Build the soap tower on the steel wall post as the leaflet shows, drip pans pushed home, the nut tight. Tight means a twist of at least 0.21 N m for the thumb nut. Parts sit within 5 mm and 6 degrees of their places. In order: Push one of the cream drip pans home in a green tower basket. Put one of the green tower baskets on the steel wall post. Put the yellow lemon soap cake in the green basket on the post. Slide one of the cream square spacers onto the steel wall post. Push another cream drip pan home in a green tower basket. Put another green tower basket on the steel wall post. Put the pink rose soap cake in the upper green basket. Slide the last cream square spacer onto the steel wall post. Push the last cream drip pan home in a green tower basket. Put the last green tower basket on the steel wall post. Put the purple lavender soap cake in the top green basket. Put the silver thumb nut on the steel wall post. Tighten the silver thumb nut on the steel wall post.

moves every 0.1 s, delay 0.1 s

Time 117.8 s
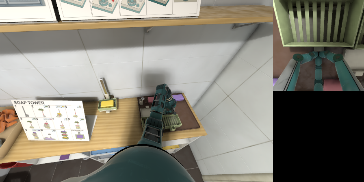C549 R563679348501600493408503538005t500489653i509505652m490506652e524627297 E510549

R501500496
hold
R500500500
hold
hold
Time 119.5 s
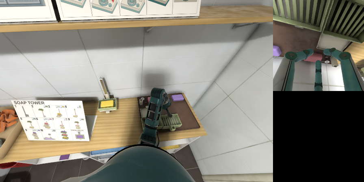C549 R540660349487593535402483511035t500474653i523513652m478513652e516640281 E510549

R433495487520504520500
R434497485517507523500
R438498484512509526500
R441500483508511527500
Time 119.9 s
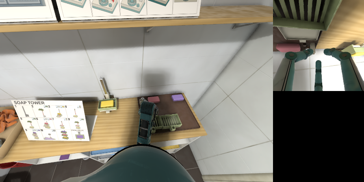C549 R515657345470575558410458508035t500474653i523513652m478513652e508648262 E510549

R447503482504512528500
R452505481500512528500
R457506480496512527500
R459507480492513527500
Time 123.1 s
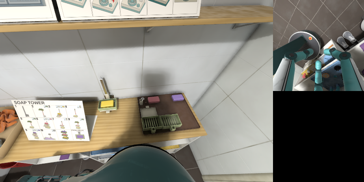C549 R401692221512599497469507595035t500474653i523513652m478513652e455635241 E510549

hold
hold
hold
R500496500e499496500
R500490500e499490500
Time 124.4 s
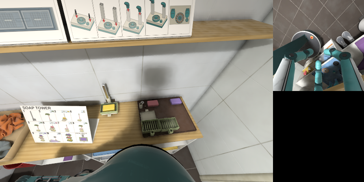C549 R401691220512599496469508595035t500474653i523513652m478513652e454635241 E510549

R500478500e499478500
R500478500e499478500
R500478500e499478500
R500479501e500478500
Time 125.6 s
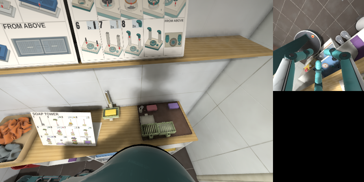C549 R401693221512599496469508595035t500474653i523513652m478513652e454634241 E510549

B487500500
B477500500
B476500500
B486500500
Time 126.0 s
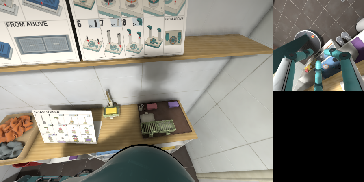C549 R400692220512599495469508595035t500474653i523513652m478513652e454634239 E510549

B496500497
B501500490
B501500480
B501500472
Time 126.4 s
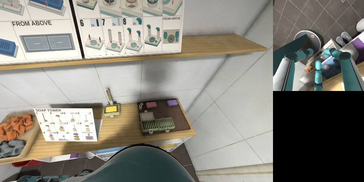C549 R401693221512599496469507595035t500474653i523513652m478513652e454634242 E510549

B500500464
R500500496 B500500457
B500500450
B500500443
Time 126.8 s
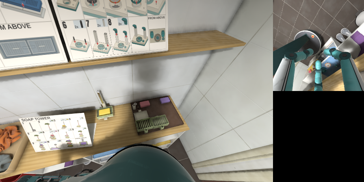C549 R401693221512599496469507595035t500474653i523513652m478513652e454634241 E510549

B500500436
R500500502 B500500431
B500500427
R501499499 B500500423
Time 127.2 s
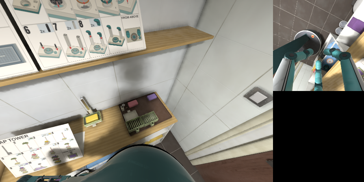C549 R401693221512599496469508595035t500474653i523513652m478513652e454634239 E510549

B500500420
B500500417
B500500415
B500500414
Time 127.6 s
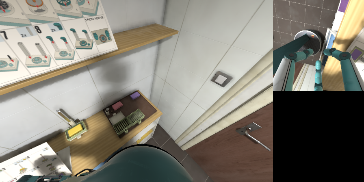C549 R401692221512599496469508595035t500474653i523513652m478513652e454635241 E510549

R500500500 B500500415
B500500415
B500500416
B500500419
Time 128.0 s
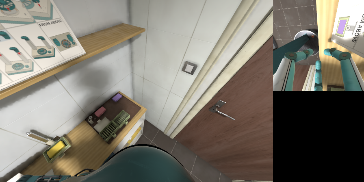C549 R401693221512599496469508595035t500474653i523513652m478513652e454634240 E510549

B500500423
B500500427
B500500432
B500500437
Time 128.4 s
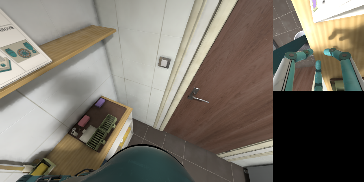C549 R401693221512599496469508595035t500474653i523513652m478513652e454634240 E510549

B500500444
R500500499 B500500451
B500500457
B500500465
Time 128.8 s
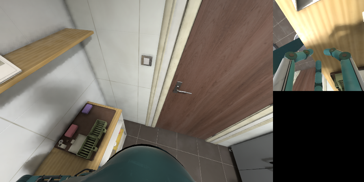C549 R401693221512599496469508595035t500474653i523513652m478513652e454634240 E510549

B500500473
B500500482
B500500490
R500500499 B502500496
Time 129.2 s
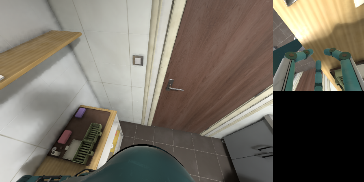C549 R401693221512599496469508595035t500474653i523513652m478513652e454634241 E510549

B508500500
B518500501
B528500501
B537500500
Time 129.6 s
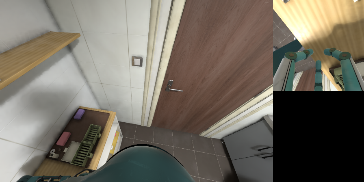C549 R401693221512599496469507595035t500474653i523513652m478513652e455635242 E510549

B546500500
B554500500
B560500500
B565500500
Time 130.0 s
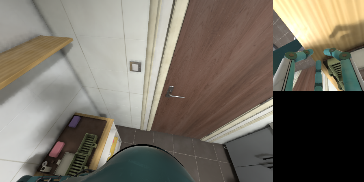C549 R401693221512599496469508595035t500474653i523513652m478513652e454634241 E510549

B568500500
B570500500
B570500500
B569500500
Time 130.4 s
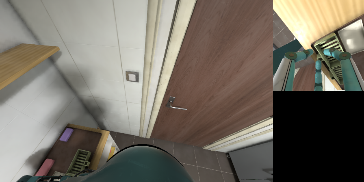C549 R401693221512599496469508595035t500474653i523513652m478513652e454634237 E510549

B567500500
B563500500
B557500500
B550500500
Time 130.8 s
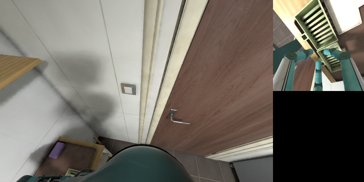C549 R401692220512599496469508595035t500474653i523513652m478513652e454634237 E510549

B542500500
B534500501
B525500501
B514500500
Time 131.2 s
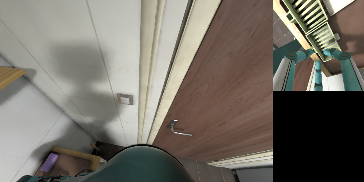C549 R401692220512599495469508595035t500474653i523513652m478513652e454634239 E510549

hold
hold
hold
hold
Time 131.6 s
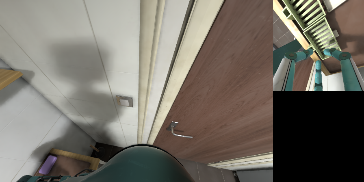C549 R401693220512599496469508595035t500474653i523513652m478513652e454634240 E510549

hold
hold
hold
hold
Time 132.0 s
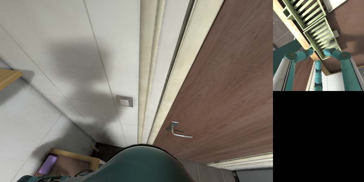C549 R401692220512599496469508595035t500474653i523513652m478513652e454634240 E510549

hold
E512500
E535500
E567500
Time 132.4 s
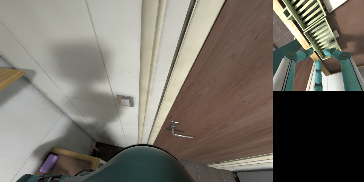C549 R401693223512599496471508595035t500474653i523513652m478513652e455634242 E511549

E600500
E628500
E646500
E654500
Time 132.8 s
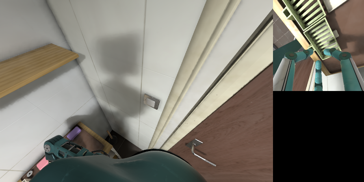C549 R407693265509599491512508599035t500474653i523513652m478513652e464634260 E535549

E651500
E637500
E612500
E579500
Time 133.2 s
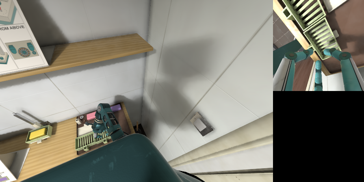C549 R446693314502599487568508573035t500474653i523513652m478513652e489634277 E571549

hold
hold
hold
hold
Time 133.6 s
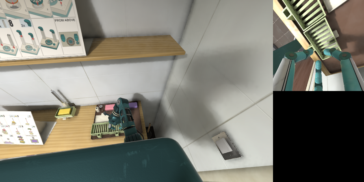C549 R465693324499599487582508557035t500474653i523513652m478513652e500634278 E583549

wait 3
R499502498
R497504496499499499500
R495507493497498499500
R493508492497498499500
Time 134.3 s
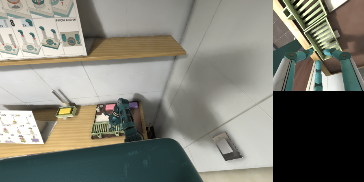C549 R465693323500599487582508557035t500474653i523513652m478513652e499635278 E583549

R494508492497499499500
R496505494498499499500
R498502497
hold
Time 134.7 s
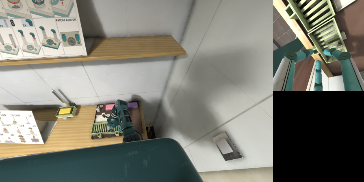C549 R463696320502598483581509559035t500474653i523513652m478513652e498634279 E583549

hold
R500503500
R500507499
R501512498
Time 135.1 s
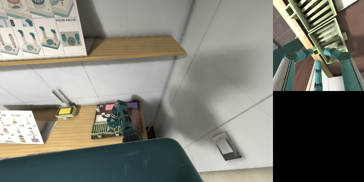C549 R462697320502598482580509559035t500474653i523513652m478513652e497634279 E583549

R501516497
R501517498
R500515499
R500511500
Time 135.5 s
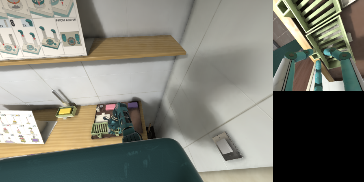C549 R462703319502598482580509559035t500474653i523513652m478513652e497634279 E583549

R500507500
hold
hold
R500500500t500503500i498499500m502499500
Rt500505500i496498500m504498500
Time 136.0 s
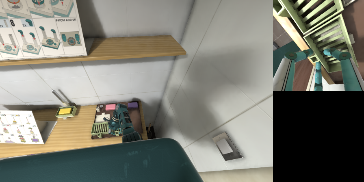C549 R462706319502598482580509559035t500474653i523513652m478513652e497633280 E583549

Rt500505500
Rt500505500i496498500m504498500
Rt500500499i496498500m499500500
Rt500500499i496498500
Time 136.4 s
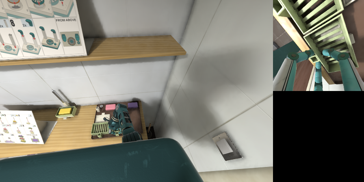C549 R462707319502598482580509559028t500478653i520511652m480512653e497633280 E583549

Ri496498500
Ri496498500
Rt500499500i496498500
Ri496498500
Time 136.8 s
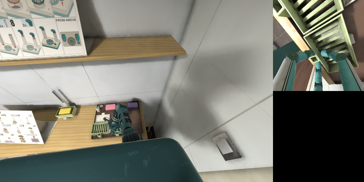C549 R462707319502598482580509559025t500478652i515508652m479512653e497633280 E583549

Ri496498500
Ri496498500
Ri496497500
Ri496497500
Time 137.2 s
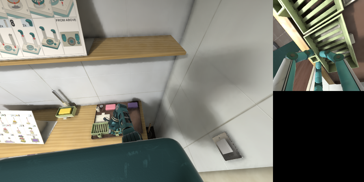C549 R462707319502598482580509559023t500477652i510506653m479512653e497633280 E583549

Ri495497500
Rt500501500i498499499m502499499
Rt500509497i489494493m512493495
Rt500517492i480488484m522487488
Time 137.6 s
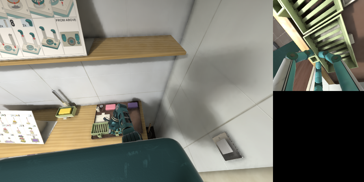C549 R462707319502598483580509559020t500477652i507504653m479512652e497633280 E583549

Rt500517492i479488483m522487487
R500498499502501500500i480488484m521488488
R500496499504501500500i481489485
R500493498507500501500i481489486
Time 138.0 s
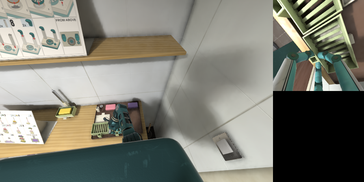C549 R462706319502599484581508558014t500480651i505503651m482510651e497634279 E583549

R500490498510500501500
R500486498509500501500
R500481499506500501500
R500479500t500518491i478487483m523487486
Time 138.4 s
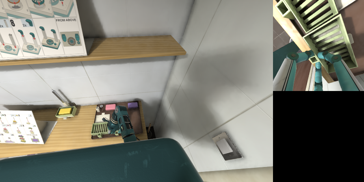C549 R462702319501600495581502559014t500480651i505503651m482510651e500639271 E583549

R500480500501500500500t500520489i476486480m526485483
R500485500t500522488i474485477m529484480
R500491500
R500496500
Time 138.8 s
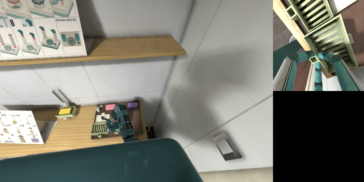C549 R462694319500600498581501559014t500480651i505503651m482510651e500640268 E583549

Ri474485478
hold
hold
R500498498500502500500
R500495495500505501500
